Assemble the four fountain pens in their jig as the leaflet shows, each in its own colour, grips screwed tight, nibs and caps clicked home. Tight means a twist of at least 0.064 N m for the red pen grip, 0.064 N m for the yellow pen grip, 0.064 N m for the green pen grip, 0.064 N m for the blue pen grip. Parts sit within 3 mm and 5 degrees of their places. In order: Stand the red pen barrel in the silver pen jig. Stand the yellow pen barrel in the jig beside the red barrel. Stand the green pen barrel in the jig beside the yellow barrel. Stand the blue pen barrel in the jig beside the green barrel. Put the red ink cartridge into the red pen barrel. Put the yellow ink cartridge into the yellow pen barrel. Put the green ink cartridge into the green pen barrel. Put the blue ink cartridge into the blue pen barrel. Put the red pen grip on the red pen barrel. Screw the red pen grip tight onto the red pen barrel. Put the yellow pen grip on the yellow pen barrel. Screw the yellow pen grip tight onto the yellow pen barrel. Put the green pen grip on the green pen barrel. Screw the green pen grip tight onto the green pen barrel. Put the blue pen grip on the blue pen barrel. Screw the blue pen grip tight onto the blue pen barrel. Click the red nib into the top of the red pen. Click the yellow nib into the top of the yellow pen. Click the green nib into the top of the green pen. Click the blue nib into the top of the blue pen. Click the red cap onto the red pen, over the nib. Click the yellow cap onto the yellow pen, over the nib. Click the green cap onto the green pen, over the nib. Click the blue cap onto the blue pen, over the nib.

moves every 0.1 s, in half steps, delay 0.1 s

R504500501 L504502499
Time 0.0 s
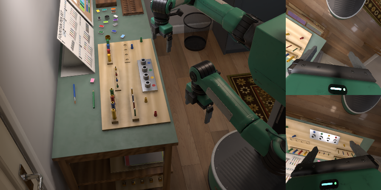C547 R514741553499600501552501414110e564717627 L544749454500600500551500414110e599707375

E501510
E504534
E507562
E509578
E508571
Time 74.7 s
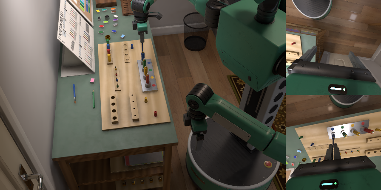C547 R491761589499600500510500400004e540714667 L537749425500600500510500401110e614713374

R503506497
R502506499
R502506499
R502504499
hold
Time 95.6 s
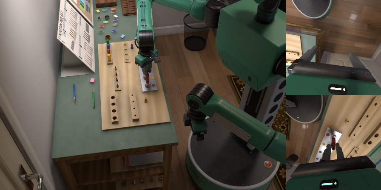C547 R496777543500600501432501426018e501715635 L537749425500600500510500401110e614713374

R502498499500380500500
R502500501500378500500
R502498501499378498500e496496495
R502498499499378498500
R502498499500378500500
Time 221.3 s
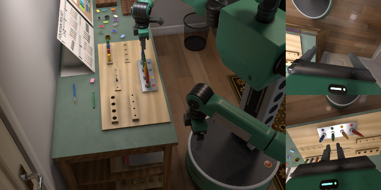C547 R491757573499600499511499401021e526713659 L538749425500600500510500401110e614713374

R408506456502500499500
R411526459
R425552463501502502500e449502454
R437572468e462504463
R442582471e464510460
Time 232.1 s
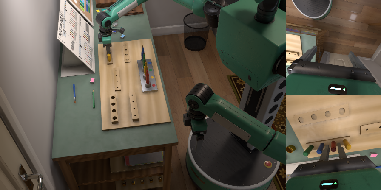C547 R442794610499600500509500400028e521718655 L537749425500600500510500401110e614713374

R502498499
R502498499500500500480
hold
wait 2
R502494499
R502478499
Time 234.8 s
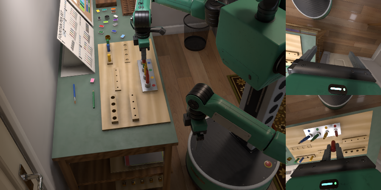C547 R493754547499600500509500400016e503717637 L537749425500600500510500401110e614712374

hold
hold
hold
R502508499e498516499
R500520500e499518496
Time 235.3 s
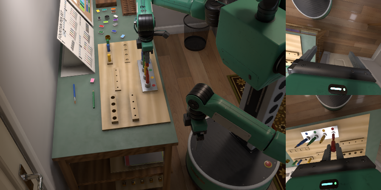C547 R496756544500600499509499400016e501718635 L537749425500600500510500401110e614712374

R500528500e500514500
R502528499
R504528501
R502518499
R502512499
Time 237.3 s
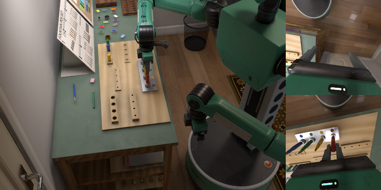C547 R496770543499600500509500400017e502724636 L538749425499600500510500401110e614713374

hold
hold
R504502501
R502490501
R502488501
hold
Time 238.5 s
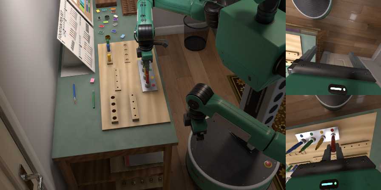C547 R495770544500600499509499400016e502724636 L537749425500600500510500401110e614713374

R504500501500500500512
hold
hold
hold
R500494500
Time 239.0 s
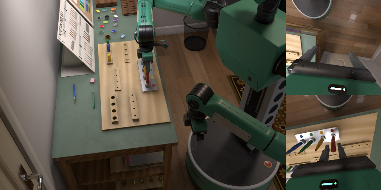C547 R496770544500600499509499400028e502724636 L537749425500600500510500401110e614713374

R500466500
R502436501
R499414504
R489410513
R463438540
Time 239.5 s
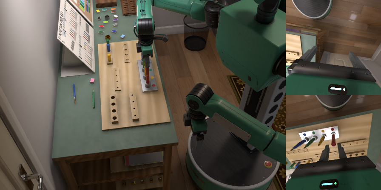C547 R495759544500600499509499400028e502721635 L537749425500600500510500401110e614713374

R440472565
R427498579
R427510579e539486543
R428526575502500501500
R429536572
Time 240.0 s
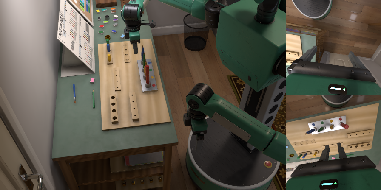C547 R480752560501600499509499400028e510717646 L537749425500600500510500401110e614713374

R431544572
R432546574
R432546574
R433544571
R433544571
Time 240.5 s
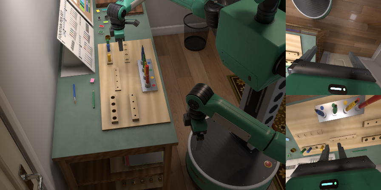C547 R461763580501600500509500400028e518717653 L537749425500600500510500401110e614713374

R432548569
R439558561
R450566550
R473570529
R493566510
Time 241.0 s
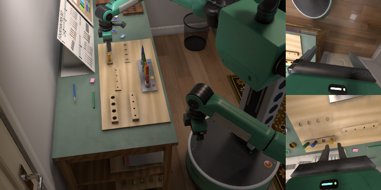C547 R444778597501600500509500400028e518718653 L537749425500600500510500401110e614713374

R502542499
hold
hold
hold
hold
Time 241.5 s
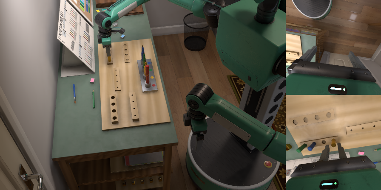C547 R443787599500600500509500400028e518720652 L537749425500600500510500401110e614713374

hold
hold
R504496499
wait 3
R502518499
R502536499
R502536499
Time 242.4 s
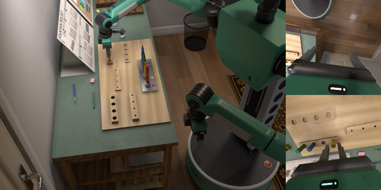C547 R443790599500600500509500400028e518720652 L537749425500600500510500401110e614713374

R502522499
R503508497499500502500
hold
hold
hold
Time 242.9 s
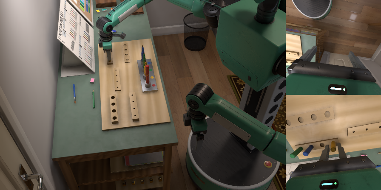C547 R443794598499600500509500400028e517721652 L537749425500600500510500401110e614713374

R502496499500500500480
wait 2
R502498499
R502494499
R502478501
R508460498
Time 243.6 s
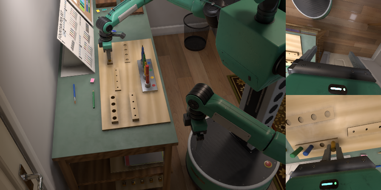C547 R443794598499600500509500400016e517721652 L537749425500600500510500401110e614713374

R528446482
R550440463
R567440450
R575446443
R579446442
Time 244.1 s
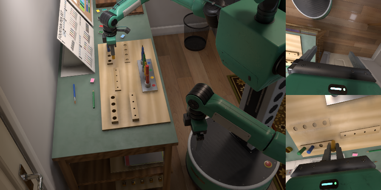C547 R452782592499600500509500400016e520718655 L537749425500600500510500401110e614713374

R579446442
R579444440
R579446440
R579446440
R580446440e476498482
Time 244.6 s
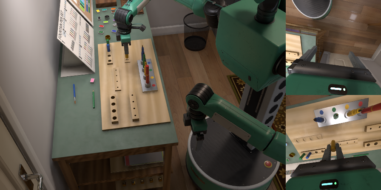C547 R471768576498600500509500400016e521717655 L537749425500600500510500401110e614713374

R579446442e471498477
R577450443e465500473
R567470450
R551488460
R529498479
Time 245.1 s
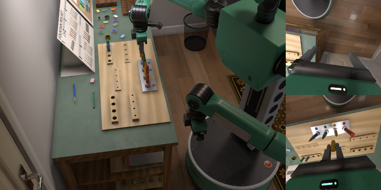C547 R491756561499600500509500400016e515717650 L537749425500600500510500401110e614713374

hold
hold
hold
R502508499
R502520499
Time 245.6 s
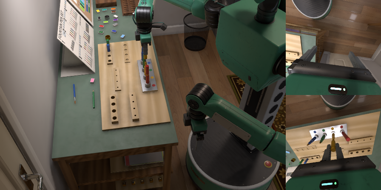C547 R494756559499600499509499400016e513717648 L537749425500600500510500401110e614713374

R502528499
R502528499
R502524499
R502520499
R502512499
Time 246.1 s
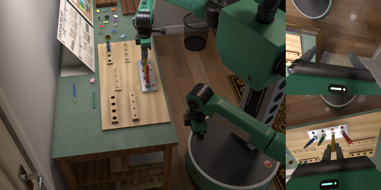C547 R494763559499600499509499400016e514718649 L537749425500600500510500401110e614713374

R504508499
R504506501
R502508501
hold
hold
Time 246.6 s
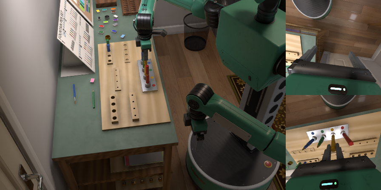C547 R494765559499600499509499400016e514719649 L538749425500600500510500401110e614713374

hold
hold
R504508499
R502520499
R502522499
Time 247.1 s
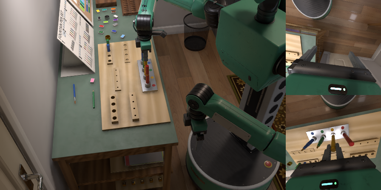C547 R494767559499600499509500400016e514719649 L537749425500600500510500401110e614713374

R502516499498500501500
R504512499
R504516501
hold
hold
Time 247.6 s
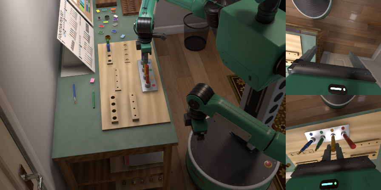C547 R494770559498600499509499400016e514719650 L538749425499600500510500401110e614713374

hold
hold
R502502499
R502490499
R502488499
hold
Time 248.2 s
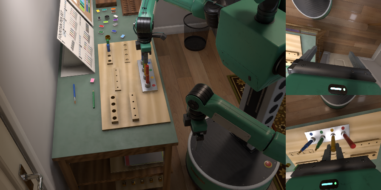C547 R494769559499600499509499400016e514720649 L537749425500600500510500401110e614713374

hold
hold
hold
R502502499
R502506499
R502506499
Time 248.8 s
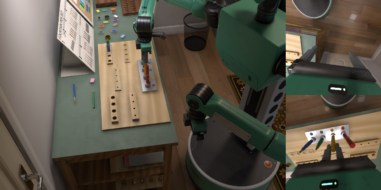C547 R494769559499600499509499400016e514719649 L537749425500600500510500401110e614713374

R502502499500500500512
hold
hold
hold
R502492501
R504468501
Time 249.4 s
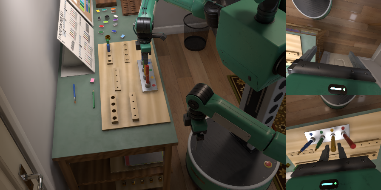C547 R494770559499600499509499400028e514720649 L537749425500600500510500401110e614713374

R502438501
R497416505
R490410515
R469438544
R447472576
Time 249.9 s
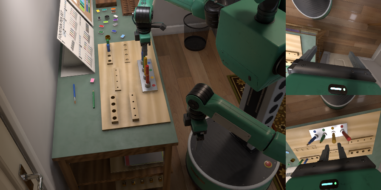C547 R493754560499600499509499400028e514717649 L537749425500600500510500401110e614713374

R437496591
R433504592
R434516590
R435526587502500501500
R437532585
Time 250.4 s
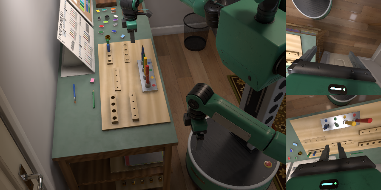C547 R477752582500600498509498400028e527713659 L537749425500600500510500401110e614713374

R439536584
R439540586
R439540584
R439540584
R438538582
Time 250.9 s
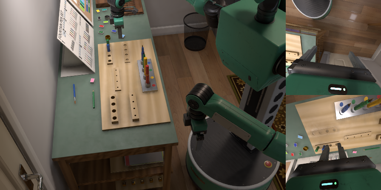C547 R460762605500600499509499400028e533711663 L537749425500600500510500401110e614713374

R438538582
R438542582
R444552574
R453562561
R471570537
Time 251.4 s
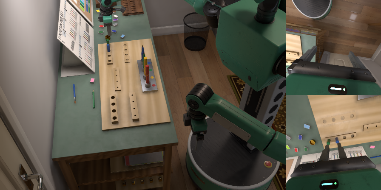C547 R444774627500600499509499400028e530712662 L537749425500600500510500401110e614713374

R491566513
R502542499
R503514497
hold
hold
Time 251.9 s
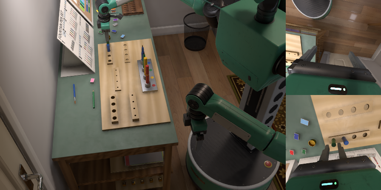C547 R440787632499600500509500400028e527715660 L537749425500600500510500401110e614713374

R503518497
R503538497502500499500
R502536499
R502520499
R502506499
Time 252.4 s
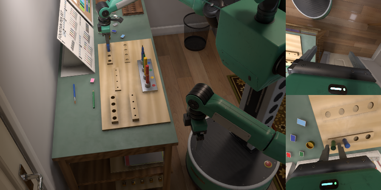C547 R439793632499600501509501400028e526716659 L537749425500600500510500401110e614713374

R504500499
hold
hold
R502498499500500500480
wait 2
R502496499
hold
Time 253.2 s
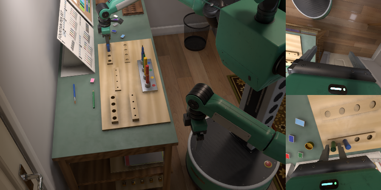C547 R440794632499600500509501400028e526716659 L537749425500600500510500401110e614713374

hold
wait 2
R502494499
R502478499
R507458496
R524444476
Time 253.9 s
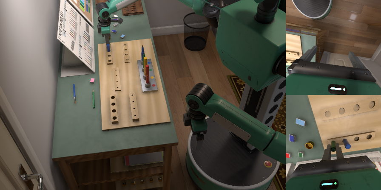C547 R439793632499600500509501400016e526716659 L537749425500600500510500401110e614713374

R544440456
R560444439
R567448429
R570452426
R572454425
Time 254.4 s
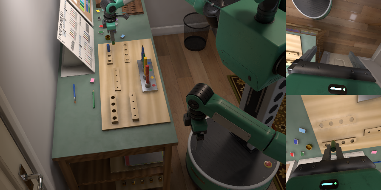C547 R450779620499600501509501400016e532711663 L537749425500600500510500401110e614713374

R572454425
R572452425498500499500
R572452423
R572454423
R572454423
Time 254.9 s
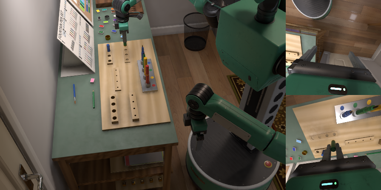C547 R469767600499600500509500400016e536708665 L537749425500600500510500401110e614713374

R572454423
R572454423
R570458424
R560478435
R546498451
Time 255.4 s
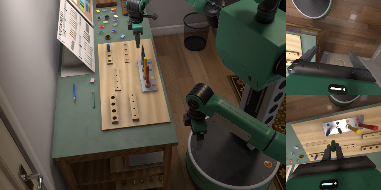C547 R487756580499600500509500400016e531711662 L537749425500600500510500401110e614713374

R526504474
hold
R504498499
hold
R504500499
R502506499
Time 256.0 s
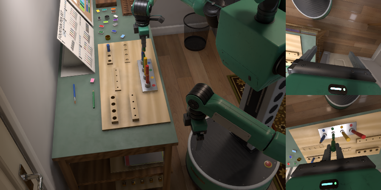C547 R493756574500600500509500400016e527713659 L537749425500600500510500401110e614713374

R502516499
R502524499
R502528499
R502526499
R502520499
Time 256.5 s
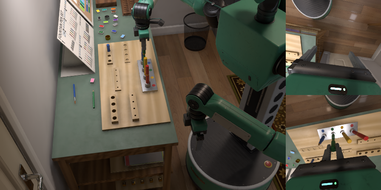C547 R492761574500600500509500400016e527713659 L537749425500600500510500401110e614713374

R504512499
R504508499
R502506499
R502506499
hold
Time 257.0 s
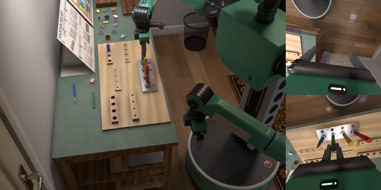C547 R492765573500600500509500400016e527713660 L537749425500600500510500401110e614713374

hold
hold
R502510501
R502520501
R502522499
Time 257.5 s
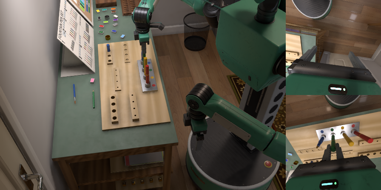C547 R492767574500600500509500400016e527713660 L537749425500600500510500401110e614713374

R502516499
R502512499
R504514499
R502514499
hold
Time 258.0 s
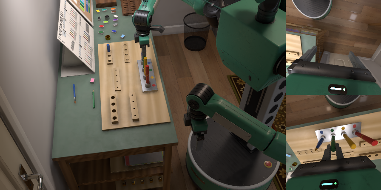C547 R492770574499600500509500400016e527714660 L538749425499600500510500401110e614713374

hold
hold
R502500501
R502490501
R502488501
R504490499
